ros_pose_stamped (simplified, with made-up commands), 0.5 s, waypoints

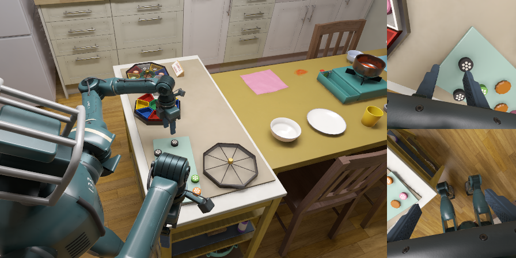R 352 21 253, 0 0 -100, 0 -100 0, 110. L 223 513 85, 8 -4 -100, 73 -68 8, 42. Base. Camera 438 -337 937, -10 71 -70, 98 18 5
right_pose: {position: {x: 0.3519, y: 0.0210, z: 0.2534}, orientation: {x: 1.000, y: -0.001, z: 0.000, w: 0.000}}
right_gripper: {position: 0.1100}
left_pose: {position: {x: 0.2233, y: 0.5133, z: 0.0854}, orientation: {x: 0.916, y: 0.398, z: 0.027, w: 0.034}}
left_gripper: {position: 0.0418}
base: {forward: 0.0000, left: 0.0000, turn_left: 0.000}

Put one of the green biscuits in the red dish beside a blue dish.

right_pose: {position: {x: 0.3518, y: 0.0212, z: 0.2538}, orientation: {x: 1.000, y: 0.000, z: 0.000, w: 0.000}}
left_pose: {position: {x: 0.2544, y: 0.4003, z: 0.0629}, orientation: {x: 0.946, y: 0.326, z: -0.001, w: 0.001}}
base: {forward: -0.0002, left: 0.0002, turn_left: 0.000}
